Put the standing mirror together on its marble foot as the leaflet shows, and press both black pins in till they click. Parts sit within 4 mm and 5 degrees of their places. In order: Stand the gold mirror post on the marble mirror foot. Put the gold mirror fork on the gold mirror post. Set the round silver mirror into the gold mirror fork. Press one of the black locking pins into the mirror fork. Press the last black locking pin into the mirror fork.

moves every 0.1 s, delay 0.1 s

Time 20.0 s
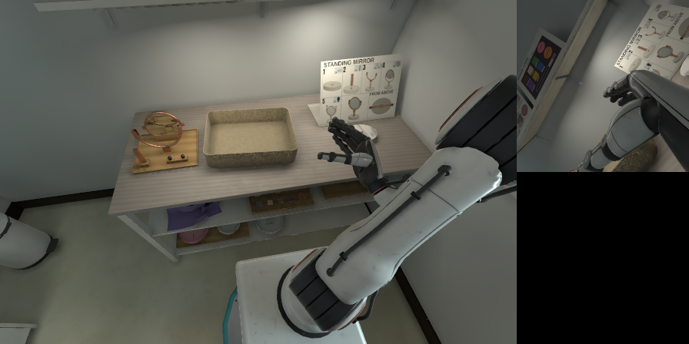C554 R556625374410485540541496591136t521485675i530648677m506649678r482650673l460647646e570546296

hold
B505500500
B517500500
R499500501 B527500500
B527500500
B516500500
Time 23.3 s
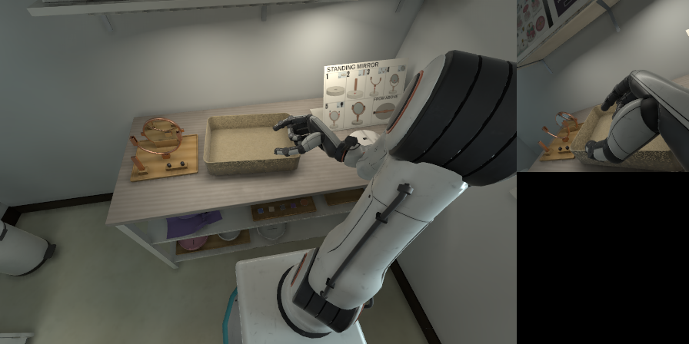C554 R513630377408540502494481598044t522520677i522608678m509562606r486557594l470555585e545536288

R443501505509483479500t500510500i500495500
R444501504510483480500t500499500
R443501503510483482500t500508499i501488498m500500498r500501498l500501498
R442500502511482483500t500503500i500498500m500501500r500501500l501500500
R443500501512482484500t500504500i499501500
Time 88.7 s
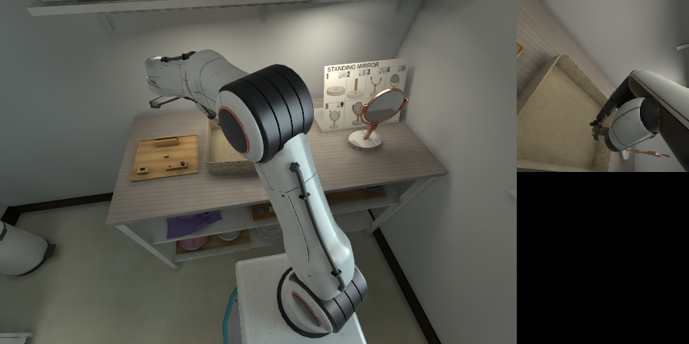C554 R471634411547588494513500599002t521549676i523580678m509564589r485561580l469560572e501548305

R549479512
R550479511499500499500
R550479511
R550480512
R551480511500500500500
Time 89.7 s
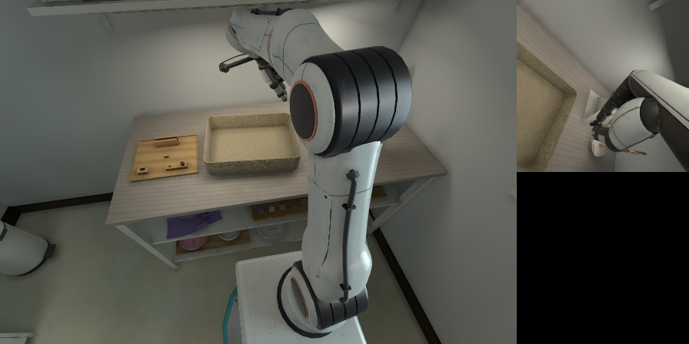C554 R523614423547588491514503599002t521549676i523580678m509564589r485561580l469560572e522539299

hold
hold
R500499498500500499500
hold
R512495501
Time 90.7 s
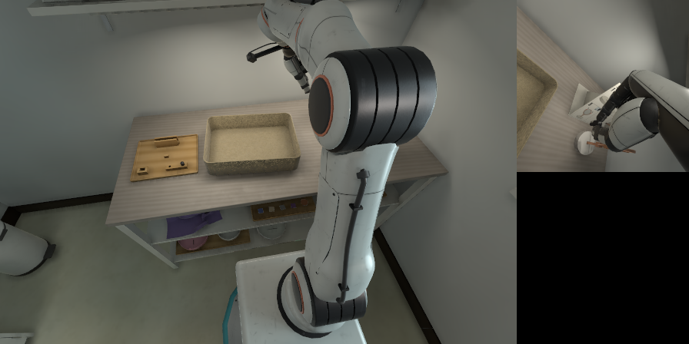C554 R545608427548587491514503599002t521549676i523580678m509564589r486561579l469560572e527539299

R552489507
R553490506502500500500
R555491506
R554492505502500500500
R554494505502500500500
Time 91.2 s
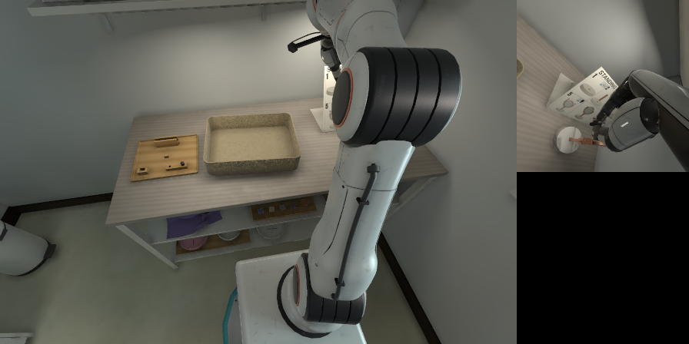C554 R573603431548587492514501599002t521549676i523580678m509564589r486561579l469560572e534539300

R554495505503501500500
R553496504
R553497504502500499500
R553499504503500499500
R553501504503500500500
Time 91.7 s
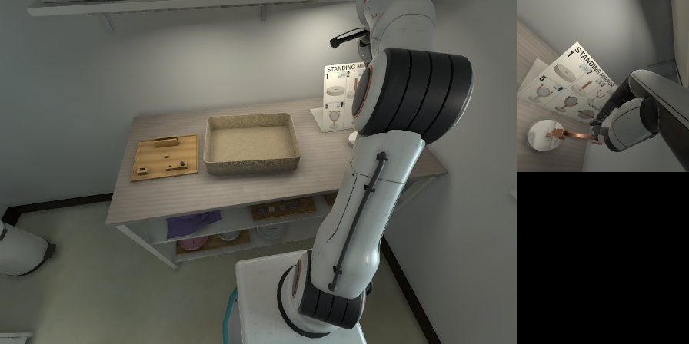C554 R603601435548588494515499599002t521549676i523580678m509564589r486561579l469560572e543543306

R553502503503501500500
R553505503
R552509503502500500500
R552514503503500500500
R547520503
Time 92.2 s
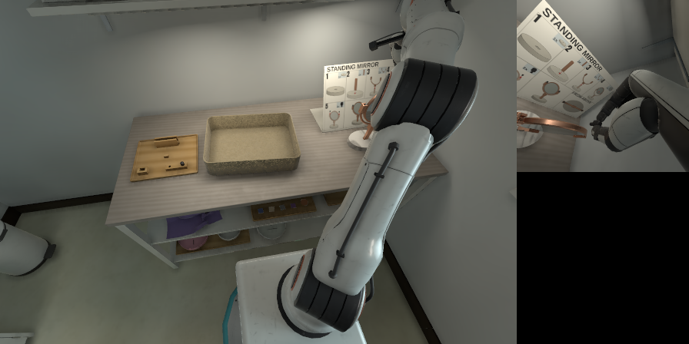C554 R632605437546589496516496599002t521549676i523580678m509564589r486561579l469560572e555550314

R537528502
R524530501
R511526499
R501516499
R498508499
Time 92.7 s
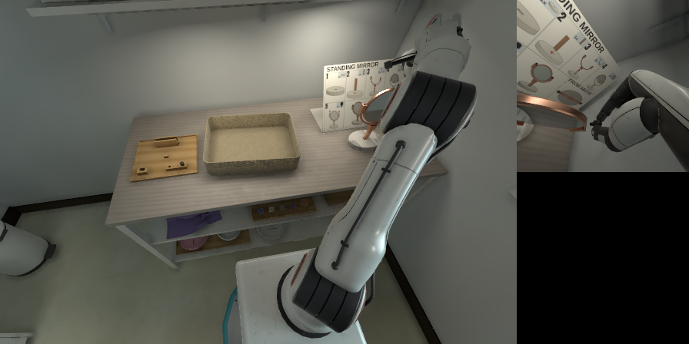C554 R647619438546589497516495599002t521549676i523580678m509564589r486561579l469560572e564557319

hold
R498500499501500500500
R499499499
hold
R499499499
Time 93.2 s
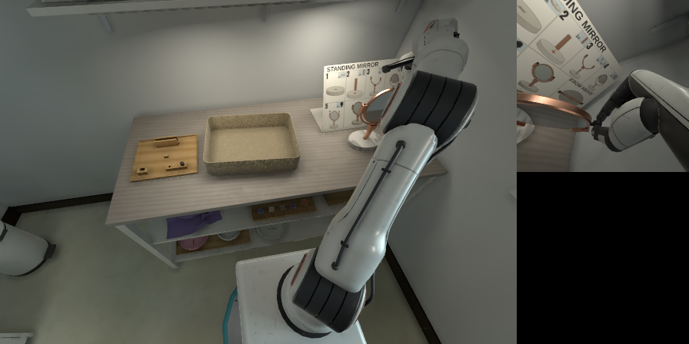C554 R647620439547588498516494599002t521549676i523580678m509564589r486561579l469560572e563557319

hold
hold
R497498498
R496498498
hold
R499499499
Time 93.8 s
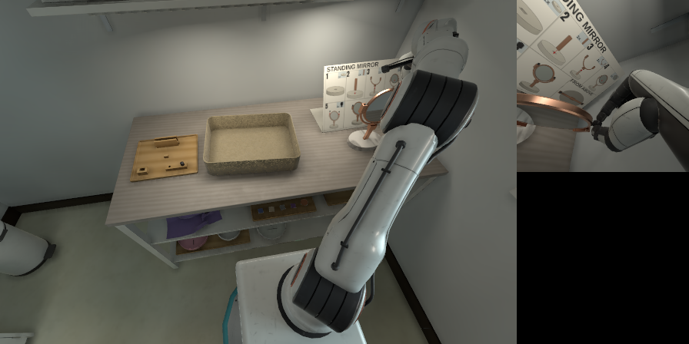C554 R646620438547588498516494599002t521549676i523580678m509564589r486561579l469560572e563556318

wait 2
R500499498
R501500496
R501501495
R501502496
R500503498
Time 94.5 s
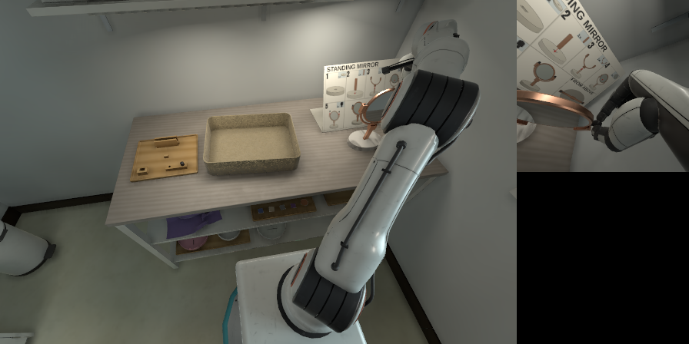C554 R646621438547588498516494599002t521549676i523580678m509564589r486561579l469560572e563556318

R499503498
R499502498
R499501498
hold
hold
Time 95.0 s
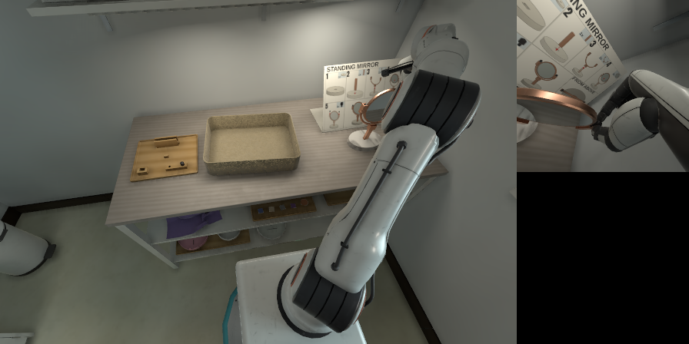C554 R647623437547588498516494599002t521549676i523580678m509564589r486561579l469560572e563556318

R501501500501500503500
R504502500502500506500t504524492i504477491r500500501l501500501
R507503500502500508500t505530489i505472488
R508503500502500509500i505471488
R508504500502500509500t505530489i504470487r500500499
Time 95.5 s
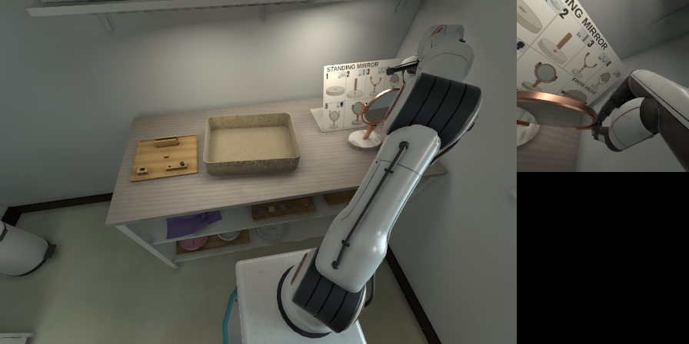C554 R648624438542591499516493598001t521549676i523580678m509564589r486561580l469560572e566558319

R507505499503500508500i500470486
R505505499503500506500t510529489i503471487
R502504498503500504500
R499506498
R498507498501500501500
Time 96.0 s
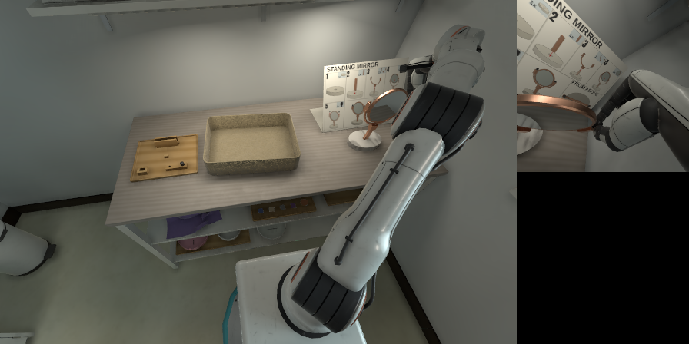C554 R651626438529596504517491598000t518550676i523579678m509564589r486561580l469560573e571562320

hold
Rt511530488
hold
hold
R498506499
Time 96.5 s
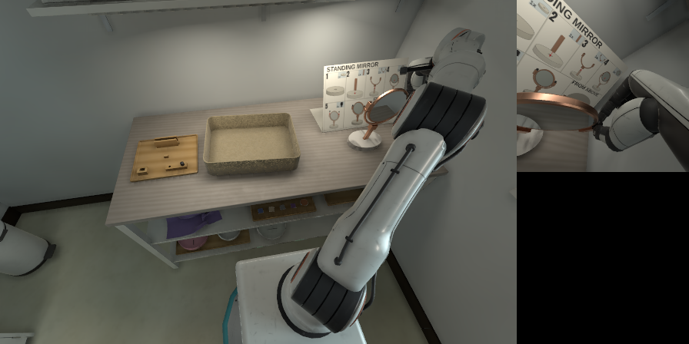C554 R652627438529596505517490598000t519550676i523579678m509564589r486561580l469560573e572562320

R498509499
R498510499499500501500
R497511499
R497512498
R496512498
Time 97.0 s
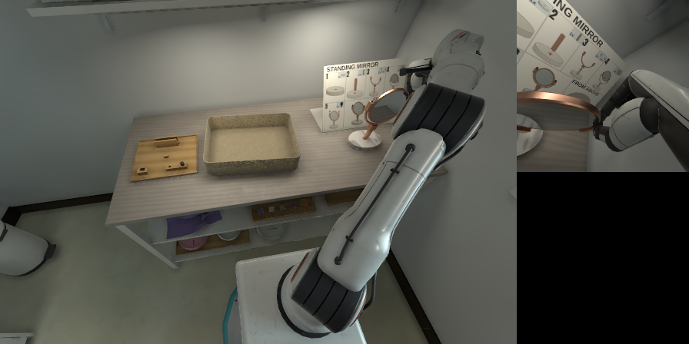C554 R652628439529596505517490598000t519551675i523580678m509564589r486561580l469560573e572563320

hold
hold
Rt512529489i506471488
hold
hold
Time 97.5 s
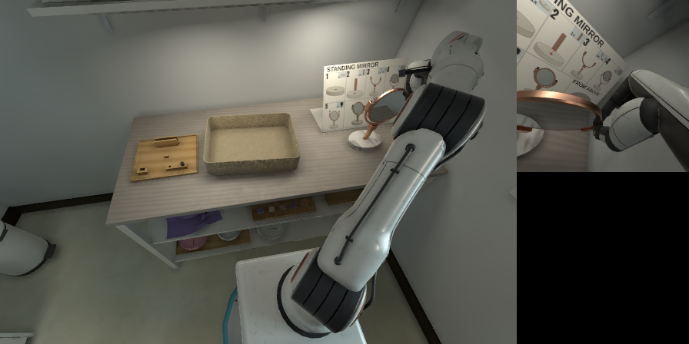C554 R652629439529596505517490598000t519551675i523580678m509564589r486561580l469560573e572563320

hold
hold
hold
hold
hold
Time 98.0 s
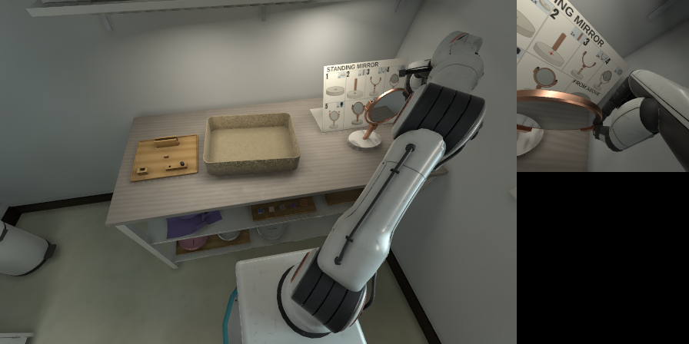C554 R652629439529596505517490598000t519551675i523580678m509564589r486561580l469560573e572563320

hold
hold
hold
hold
hold
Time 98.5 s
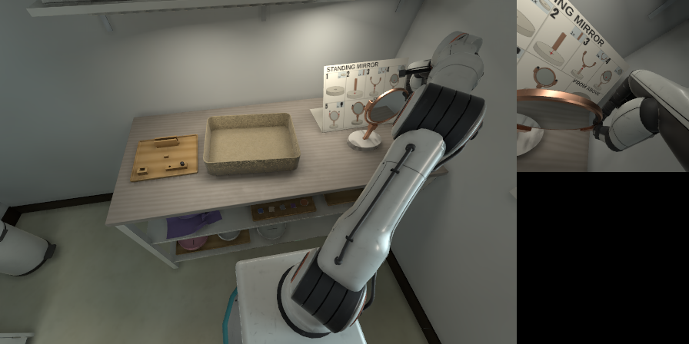C554 R652629439529596505517490598000t520551675i523580678m509564589r486561580l469560573e572563320

hold
hold
hold
hold
Rt513529489i506471487
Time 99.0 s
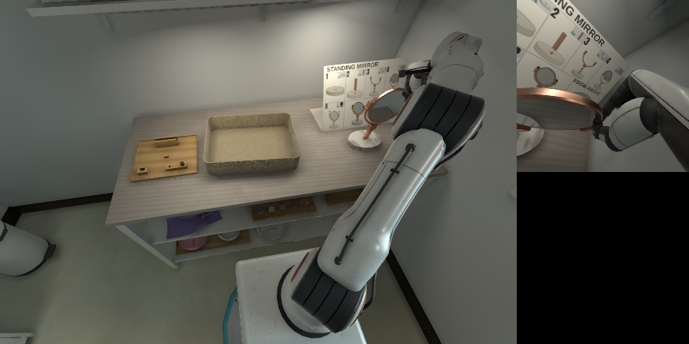C554 R652629439529596505517490598000t520551675i523580678m509564589r486561580l469560573e572563320

hold
hold
hold
R493498498499501498500t512526490i505474489l500500499
R489491498498501496500t511522493i504479492
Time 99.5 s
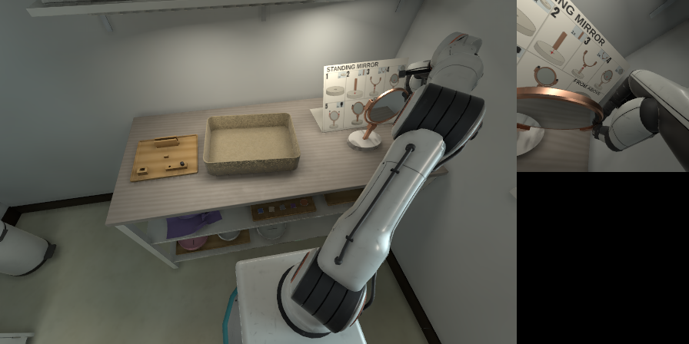C554 R652630439529596504517490598000t521550676i523580678m509564589r486561580l469560573e572563320

R487489498498500494500t511518494i503482493
R488492498498500494500t507513496i501487495
R490493498498500495500t501505499i500496499
R492494499499500496500t498500500i501500500
R495496499499500497500t498499500i500501500
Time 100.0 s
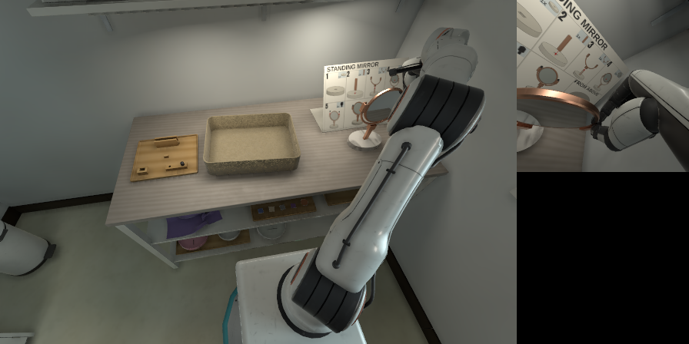C554 R648626438537593502516492598002t524549676i523580678m509564589r486561579l469560572e567558318

R498495498t499499499i500501499
R500487498t500499499i500502499
R498477499t500495500i499507500m500499502r500499502l500499502
R490468498t499489500i498513500m500501505l500499504
R480466496t499488501i498514501m500500507r500497509l502496506
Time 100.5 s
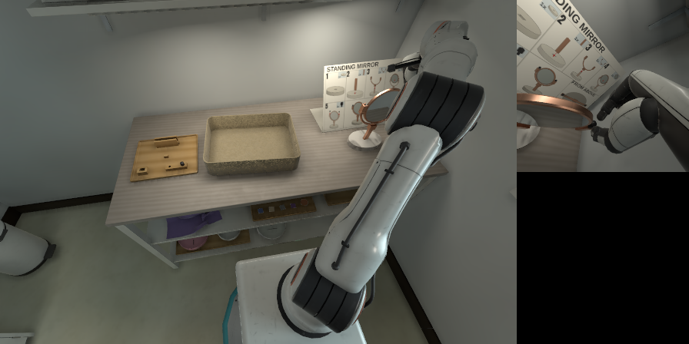C554 R646620437540592501516492598007t522546676i523584678m509564590r486561580l468559572e565556317

R466471493499500500500t499493500i499509500m500496508r500498506l501498507
R453481491497499500500m500498509l501499503
R447490490497499499500m499499507r500500503l500500502
R445496489497499499500m499500503l501500502
R444501489496499500500t500500501m500500503r500500503
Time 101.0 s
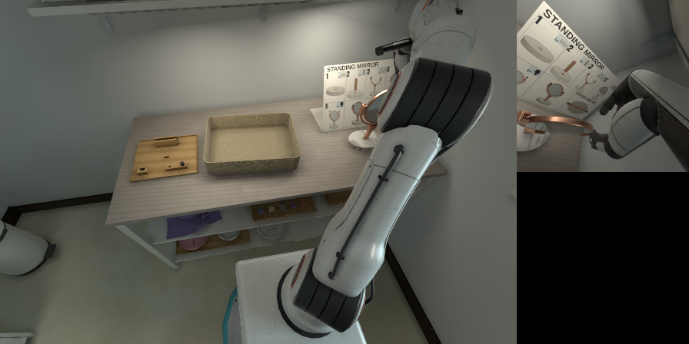C554 R630608435540592500515494599023t521535676i521598678m509561601r486558587l469556580e554547310

R444503489496499500500m500501502r500500503l501500502
R445506490496499501500m500501502r500500503l500500503
R445507490496498501500r500500503
R445509490496498501500r500499502l500499502
R444510490497498501500
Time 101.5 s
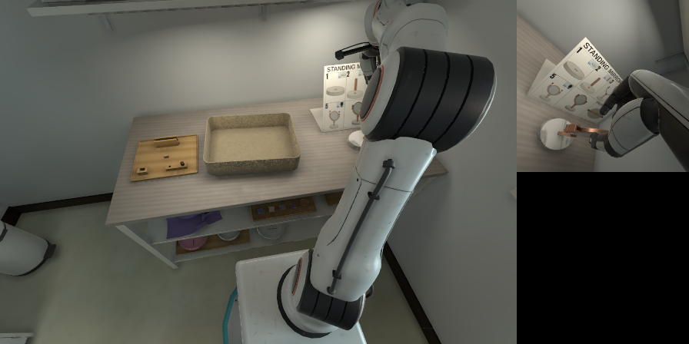C554 R598610429541591496512499599024t521535677i521599678m509562605r486558593l469556584e543540300

R445511491497498501500
R447511491497498501500
R446511491497498502500
R447511492497499502500
R446511492497498502500
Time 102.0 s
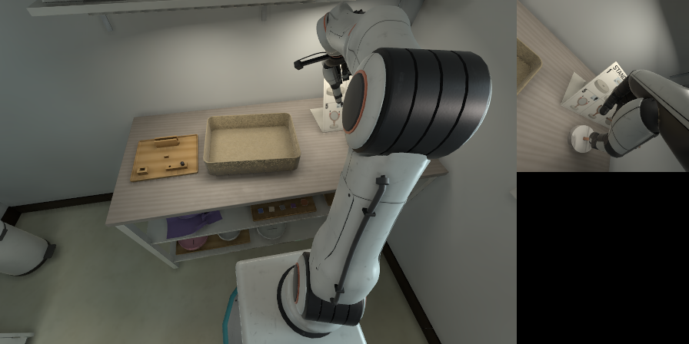C554 R571616424541591494509503600024t521535677i521599678m509562605r486557594l469555585e535537295

R451511493498498502500
R471507495
R491503497
hold
hold
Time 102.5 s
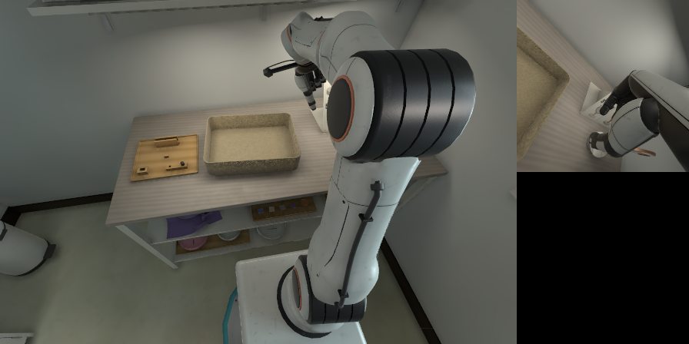C554 R548621421540592492506506600024t521535677i521599678m509562605r486557594l469555585e531537293

hold
hold
R502499500
hold
hold
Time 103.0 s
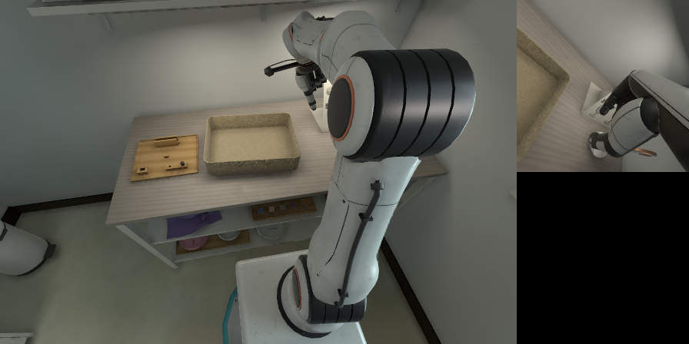C554 R549621422539592492507506600024t521535677i521599678m509562605r486557594l469555585e531537294

hold
R478505496500499501500
R456511493499498501500
R446512491499498501500
R447513491500498502500
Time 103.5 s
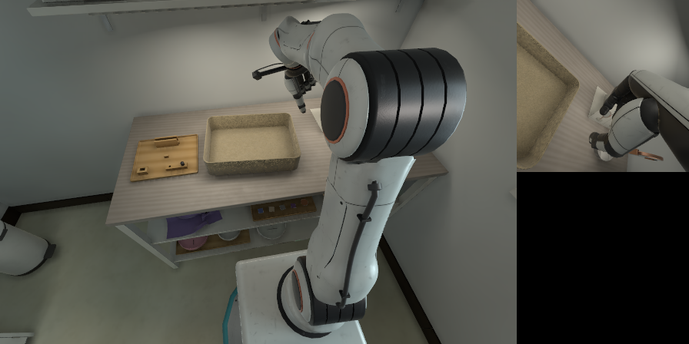C554 R536624420538592492505507600024t521535677i521599678m509562605r486557594l469555585e530537294

R448513492500497502500
R447513491500497502500
R448513491501498502500
R448514490501498502500
R449514490501498501500
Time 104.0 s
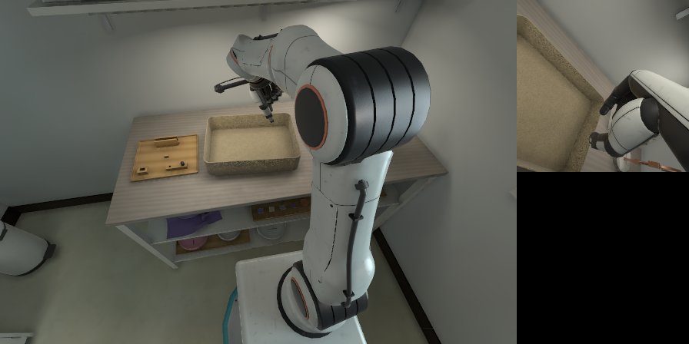C554 R507632416536593495500506600024t521535677i521599678m509562605r486557594l469555585e523538294

R448514490501497501500
R449513490502497501500
R449514488502498502500
R449513487502498501500
R449513488502497501500
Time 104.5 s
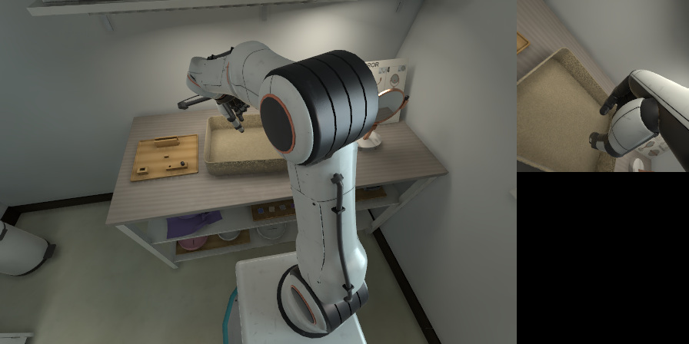C554 R481639411535594499496503600024t521535677i521599678m509562605r486557594l469555585e514540297

R449514488502497501500
R450515487502498500500
R450515486502498500500
R450515485502497500500
R452516486502497500500
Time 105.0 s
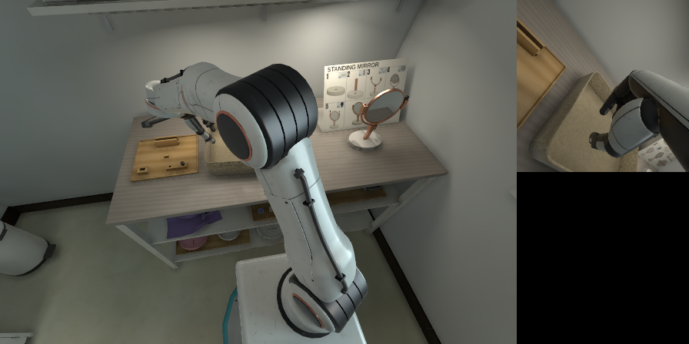C554 R450648404536593504491499600024t521535677i521599678m509562605r486557594l469555585e501546301

R452517486502498500500
R453519486502498500500
R453522486502498500500
R459527488
R469529490501499500500
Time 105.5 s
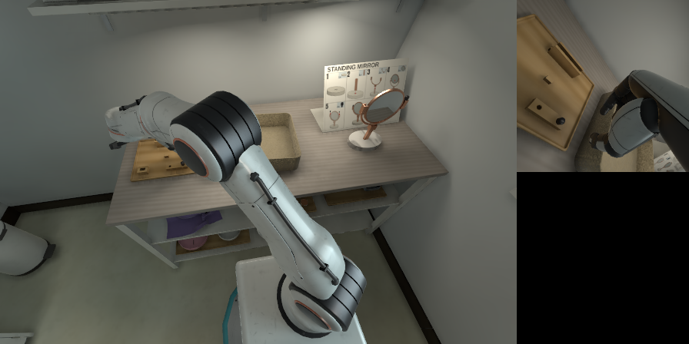C554 R423659397537593509488496599024t521535677i521599678m509562605r486557594l469555585e485556303

R482527494
R494521497
R501510500
hold
R501499499
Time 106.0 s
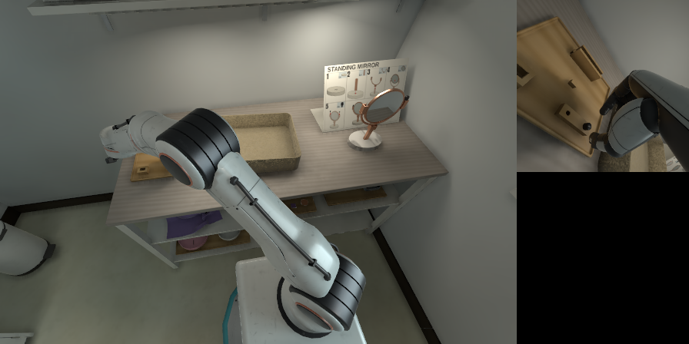C554 R416670395537592509487495599024t521535677i521599678m509562605r486557594l469555585e477565305

hold
R501500499t501504500i500498500
R502506497501500500500t501506500i500496500
R502512496t500506500i500496500
R502515496t500505500i500495500
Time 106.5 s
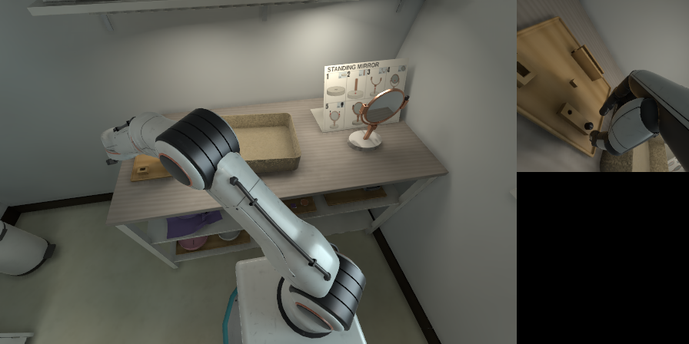C554 R416672394537592510487494599018t522540677i522596678m509562605r486557594l469555585e477565305

R501513498t500505500i500495500
R501508499t500504500i500495500
Rt500505500i500495500
Rt500505500i500495500
Rt500505500i500495500
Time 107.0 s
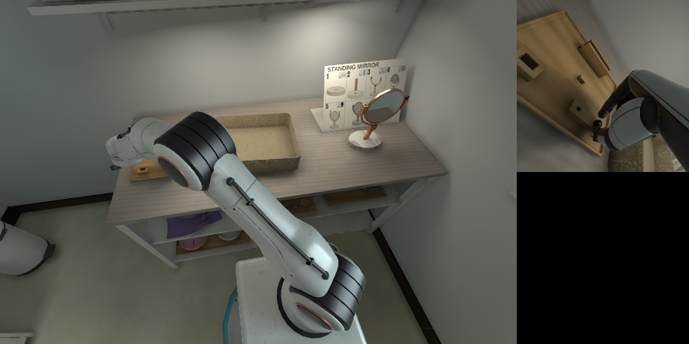C554 R416677394537592510487494599008t522546677i522590678m509562605r486557594l469555585e475567305

Rt500505500i501495500
Rt500500499i501495500
Ri500495500
Rt500505499i500497499
Rt501513497i501492497m500500497r500501497l501501497
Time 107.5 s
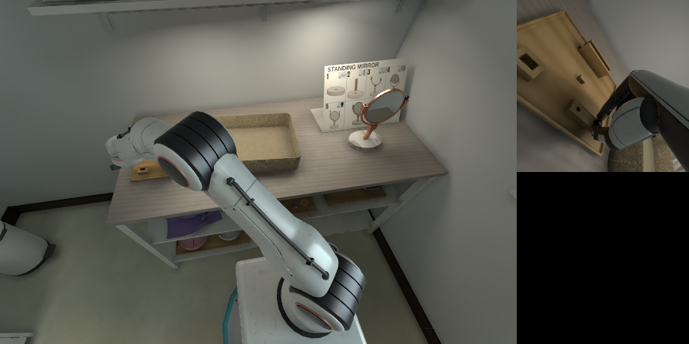C554 R416677394537592510487494599003t521548677i523583679m509562605r486557594l469555585e475567305

Rt502519495i502487495m500499495r500500496l501501496
Rt502519494i503484494m500500495r500500496l501501496
Rm500500495r500500496l501501496
R501497500m500500496r500500496
R501489500500500501500m500500496r499500496l500501497
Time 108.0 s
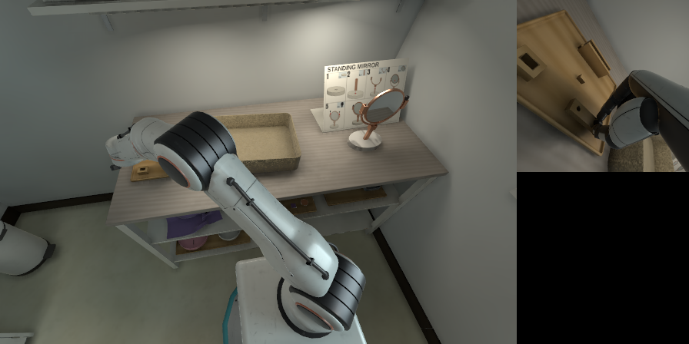C554 R416677394537592510487494599000t521551677i523582678m509562599r486557588l470557579e475567305

R502479500m500500496r499501496l500501497
R506468501m500500496r500501496l500501497
R512460503m500500496r500501496l500501497
R522458507500501500500t503518494m500500496r500501497l500501497
R532459510500502500500
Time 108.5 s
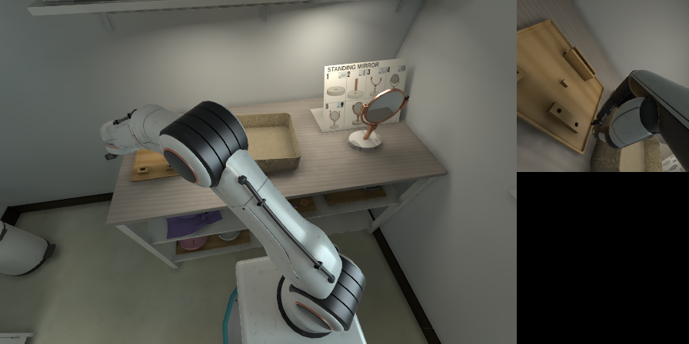C554 R418665395536593510487494599000t521552677i523582678m509562593r486558582l470558575e480560303

R539466512499503500500m500501497r499502498
R544471514
R547476515499502499500
R548480514499503499500
R550482515499503500500
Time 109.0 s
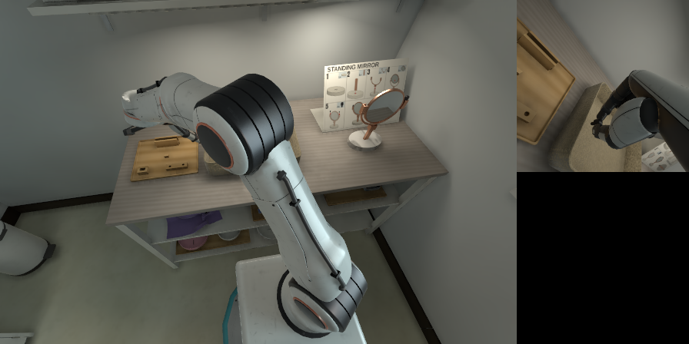C554 R442647403536593508491495599000t521552676i523582678m509563589r485560580l469559573e495549301

R551484514499503500500
R550485513500503499500
R550486513500503499500
R551486512500504500500
R551486511500503500500
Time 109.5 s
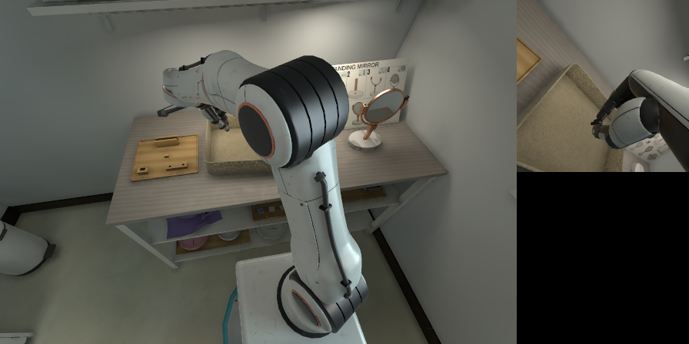C554 R470639410536593505496496600000t521552676i523582678m509563589r485560580l469559573e508542298

R551486510500503499500
R552486510500503500500
R552487508499503500500
R552486507500503500500
R551487507500503499500
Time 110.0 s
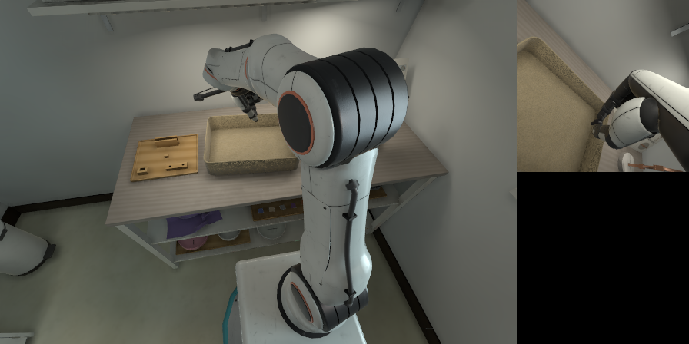C554 R495633416536593502501497600000t521552676i523582678m509563589r485560580l469559573e519538295

R552487506500504499500
R551487506501504500500
R553486506501503500500t504518494m500501500r500502499
R554487506500503500500
R553487505501503499500
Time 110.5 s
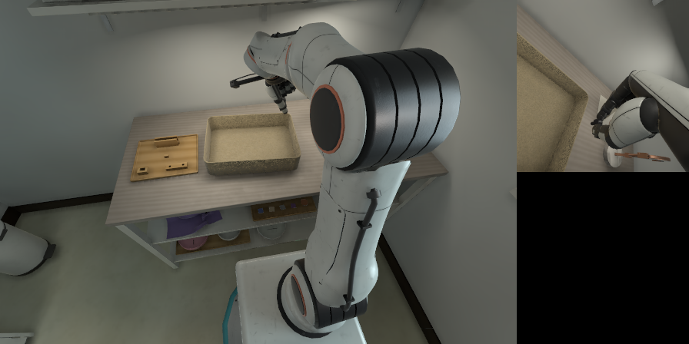C554 R523626419536593500507497600000t521552676i523582678m509564589r485560580l469559573e526536291

R552488505501503499500
R553488505501503499500
R552489505501503499500
R553489505501503499500
R552490505501503499500
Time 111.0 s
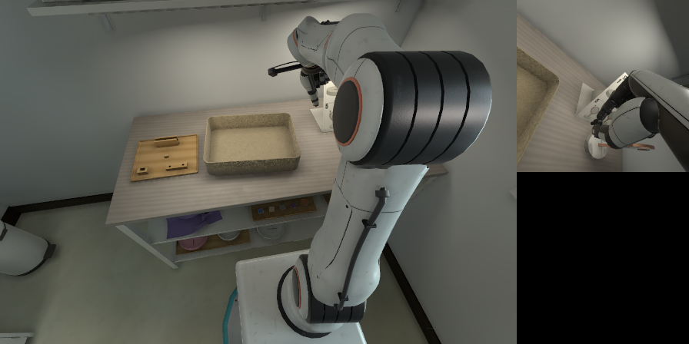C554 R555619423536593498514497599000t522552676i523582678m509564589r486561579l469559573e532536291

R553491506501503499500
R554491506502503499500
R553492505502503499500
R553494505502502499500
R552496505501502499500
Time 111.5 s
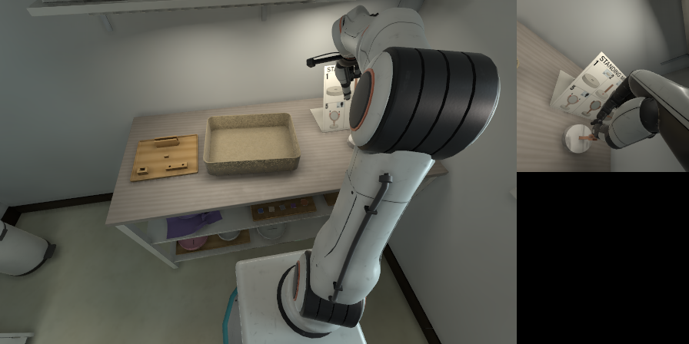C554 R584615426537593497519496598000t522552676i523582678m509564589r486561579l469559573e538538295

R548501505501502499500
R539506504
R524512502
R509514500
R501510499
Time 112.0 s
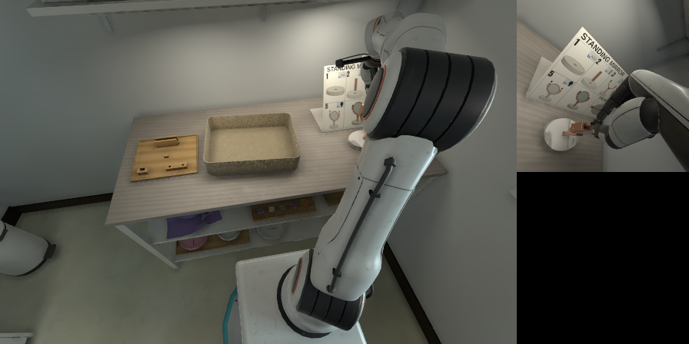C554 R604619429536593497521495598000t522552676i523582678m509564589r486561579l469559573e545541302

R499504499
R499500499
hold
hold
hold
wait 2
